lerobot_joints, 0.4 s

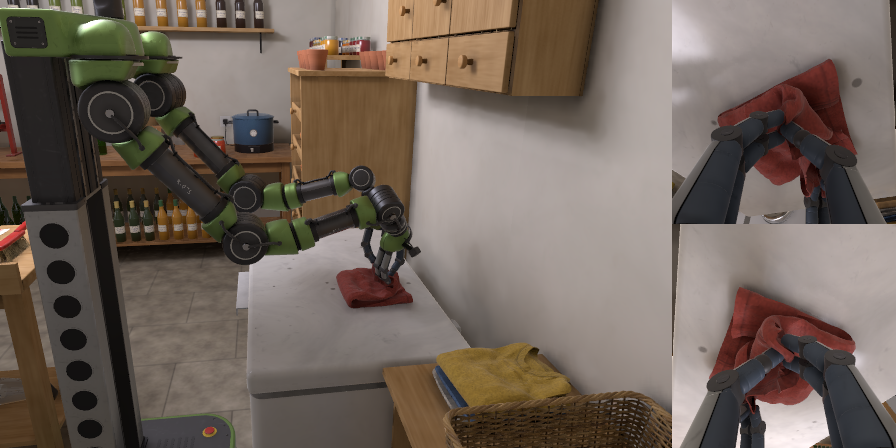R joints -5 34 73 25 -76 156, 691 -104 928, -12 12 -98, -83 -55 4, 0, tips 0 -7 145, 12 6 147, -12 5 147. L joints -13 35 71 20 -72 164, 688 23 929, -12 -12 -98, 85 -53 -4, 0, tips 0 5 146, 12 -7 148, -12 -5 147. Torso joints 640. Base. Camera 374 -1263 1484, 14 94 -32, 99 -15 1
{"right_j1.pos": -5.0, "right_j2.pos": 33.7, "right_j3.pos": 73.0, "right_j4.pos": 24.7, "right_j5.pos": -76.2, "right_j6.pos": 155.9, "right_grip.pos": 0, "right_thumb_x.pos": 0.0, "right_thumb_y.pos": -7.3, "right_thumb_z.pos": 145.3, "right_index_x.pos": 11.5, "right_index_y.pos": 5.7, "right_index_z.pos": 147.2, "right_middle_x.pos": -11.5, "right_middle_y.pos": 4.9, "right_middle_z.pos": 146.7, "left_j1.pos": -13.0, "left_j2.pos": 35.1, "left_j3.pos": 70.7, "left_j4.pos": 19.8, "left_j5.pos": -72.0, "left_j6.pos": 164.3, "left_grip.pos": 0, "left_thumb_x.pos": 0.0, "left_thumb_y.pos": 5.0, "left_thumb_z.pos": 145.8, "left_index_x.pos": 11.5, "left_index_y.pos": -7.3, "left_index_z.pos": 147.6, "left_middle_x.pos": -11.5, "left_middle_y.pos": -4.8, "left_middle_z.pos": 146.5, "t1.pos": 639.8, "forward.pos": 0.0, "left.pos": 0.0, "turn_left.pos": 0.0}

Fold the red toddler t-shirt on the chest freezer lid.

{"right_j1.pos": -4.8, "right_j2.pos": 27.9, "right_j3.pos": 86.4, "right_j4.pos": 25.9, "right_j5.pos": -79.6, "right_j6.pos": 156.1, "right_grip.pos": 0, "right_thumb_x.pos": 0.0, "right_thumb_y.pos": 20.4, "right_thumb_z.pos": 128.3, "right_index_x.pos": 11.5, "right_index_y.pos": -18.4, "right_index_z.pos": 133.6, "right_middle_x.pos": -11.5, "right_middle_y.pos": -17.3, "right_middle_z.pos": 134.3, "left_j1.pos": -13.7, "left_j2.pos": 29.2, "left_j3.pos": 84.6, "left_j4.pos": 19.5, "left_j5.pos": -75.3, "left_j6.pos": 164.6, "left_grip.pos": 0, "left_thumb_x.pos": 0.0, "left_thumb_y.pos": -24.6, "left_thumb_z.pos": 126.1, "left_index_x.pos": 11.5, "left_index_y.pos": 17.5, "left_index_z.pos": 133.9, "left_middle_x.pos": -11.5, "left_middle_y.pos": 17.5, "left_middle_z.pos": 134.3, "t1.pos": 639.8, "forward.pos": 0.0, "left.pos": -0.1, "turn_left.pos": 0.0}
